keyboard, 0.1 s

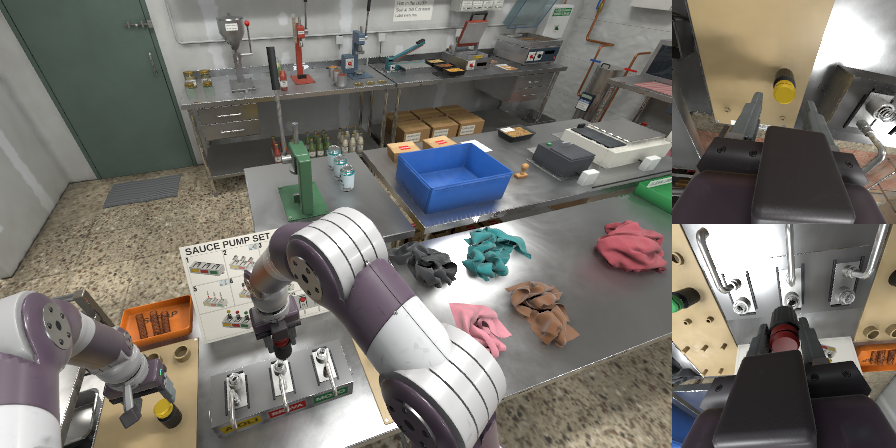R -125 669 373, 1 100 -1, -93 1 -38, 41. L -402 748 278, 0 100 1, 95 0 30, 58. Base. Camera 1700, 0 65 76, 100 0 0

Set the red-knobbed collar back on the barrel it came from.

R> a2 f9 s1 q1 x6
